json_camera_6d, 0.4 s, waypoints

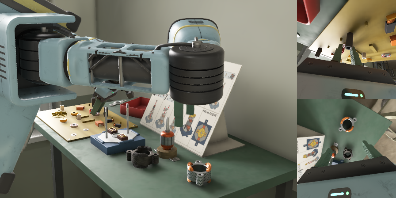R 94 44 1074, 0 96 28, -37 26 -89, 94. L -201 44 1582, -47 78 42, -37 26 -89, 26. Base. Camera 500, 0 -96 -28
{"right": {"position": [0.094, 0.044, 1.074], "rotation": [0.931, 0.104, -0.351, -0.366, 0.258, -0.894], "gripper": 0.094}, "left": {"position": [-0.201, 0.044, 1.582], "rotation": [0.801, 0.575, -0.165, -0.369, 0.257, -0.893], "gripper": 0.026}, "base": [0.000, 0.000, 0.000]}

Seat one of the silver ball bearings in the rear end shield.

{"right": {"position": [0.094, 0.044, 1.074], "rotation": [0.931, 0.104, -0.351, -0.366, 0.258, -0.894], "gripper": 0.094}, "left": {"position": [-0.199, 0.019, 1.568], "rotation": [0.798, 0.578, -0.172, -0.377, 0.256, -0.890], "gripper": 0.015}, "base": [0.000, 0.000, 0.000]}
